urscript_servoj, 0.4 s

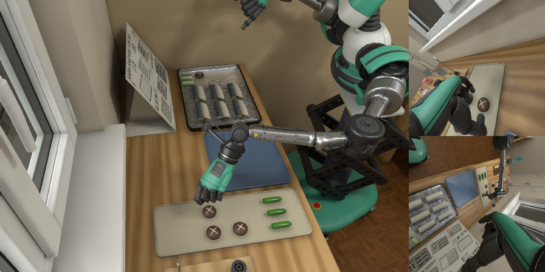R joints 124 10 -59 74 84 -98 -56, 535 33 419, 70 -22 -69, -16 88 -44, 72, tips 15 -12 123, 15 105 124, 6 43 74, -10 40 66, -21 40 59. L joints 95 61 -82 69 53 -71 65, 645 516 69, 3 0 -100, -63 -78 -1, 34, tips 15 -13 110, 16 -81 110, 6 -43 74, -10 -40 66, -22 -39 59. Torso joints 184. Base. Camera 669 1104 890, -1 -72 -70, -100 1 0
servoj([2.1567, 0.1794, -1.0306, 1.2843, 1.4740, -1.7038, -0.9752]) # right
rq_move(65) # right
set_thumb([0.015, -0.012, 0.123]) # right
set_index([0.015, 0.105, 0.124]) # right
set_middle([0.006, 0.043, 0.074]) # right
set_ring([-0.010, 0.040, 0.066]) # right
set_little([-0.021, 0.040, 0.059]) # right
servoj([1.6564, 1.0642, -1.4364, 1.2129, 0.9272, -1.2459, 1.1377]) # left
rq_move(165) # left
set_thumb([0.015, -0.013, 0.110]) # left
set_index([0.016, -0.081, 0.110]) # left
set_middle([0.006, -0.043, 0.074]) # left
set_ring([-0.010, -0.040, 0.066]) # left
set_little([-0.022, -0.039, 0.059]) # left
set_torso([0.184])
set_base([0.000, 0.000, 0.0000])

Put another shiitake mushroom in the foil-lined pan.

servoj([1.6563, 1.0529, -1.4302, 1.1609, 0.9185, -1.2486, 1.1263]) # left
rq_move(163) # left
set_thumb([0.015, -0.013, 0.109]) # left
set_index([0.016, -0.080, 0.110]) # left
set_little([-0.021, -0.039, 0.058]) # left
